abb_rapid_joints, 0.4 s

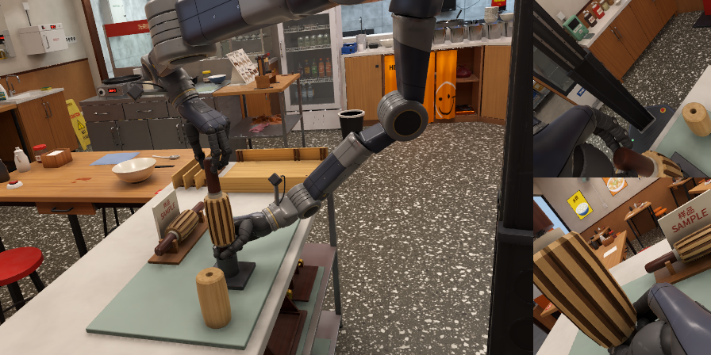R joints 17 13 -44 36 142 -37 -67, 482 22 82, 8 94 -34, 100 -9 0, 0, tips 17 35 123, 17 53 124, 6 45 63, -10 43 56, -22 42 51. L joints -13 78 -96 25 108 -110 -151, 480 3 290, 0 1 -100, 98 -19 0, 22, tips 14 -27 125, 25 -64 125, 6 -63 125, -10 -43 56, -22 -42 50. Torso joints 807. Base. Camera -44 722 581, 45 -82 -36, -89 -44 -12
T_ROB_R: MoveAbsJ [16.9,13.5,-43.8,36.1,142.1,-37.1,-67.0], vmax, fine, tool0;
T_ROB_R: g_MoveTo 0.0;
T_ROB_R: Set_thumb [16.9,35.0,122.8];
T_ROB_R: Set_index [16.6,53.1,124.1];
T_ROB_R: Set_middle [6.2,45.0,62.6];
T_ROB_R: Set_ring [-10.1,43.3,55.7];
T_ROB_R: Set_little [-22.0,41.9,50.9];
T_ROB_L: MoveAbsJ [-13.1,78.2,-96.4,25.0,107.7,-109.7,-151.1], vmax, fine, tool0;
T_ROB_L: g_MoveTo 21.9;
T_ROB_L: Set_thumb [14.5,-26.9,124.8];
T_ROB_L: Set_index [24.6,-64.1,125.3];
T_ROB_L: Set_middle [6.1,-63.4,125.0];
T_ROB_L: Set_ring [-10.0,-43.2,55.6];
T_ROB_L: Set_little [-22.0,-42.1,50.4];
Set_torso [806.6];
Set_base [0.0,0.0,0.0];

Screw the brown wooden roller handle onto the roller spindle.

T_ROB_R: MoveAbsJ [17.3,13.6,-43.8,35.9,141.9,-37.2,-66.7], vmax, fine, tool0;
T_ROB_R: Set_thumb [17.9,48.0,118.3];
T_ROB_R: Set_index [17.9,43.0,120.4];
T_ROB_R: Set_middle [6.1,45.0,62.6];
T_ROB_R: Set_ring [-10.2,43.5,55.4];
T_ROB_R: Set_little [-21.2,41.1,50.9];
T_ROB_L: MoveAbsJ [2.5,76.4,-92.6,41.8,115.9,-93.4,-114.4], vmax, fine, tool0;
T_ROB_L: g_MoveTo 35.7;
T_ROB_L: Set_thumb [15.4,-21.3,124.7];
T_ROB_L: Set_index [24.6,-72.0,125.2];
T_ROB_L: Set_middle [6.2,-71.3,125.0];
T_ROB_L: Set_ring [-10.0,-41.2,59.6];
T_ROB_L: Set_little [-22.0,-41.1,53.4];
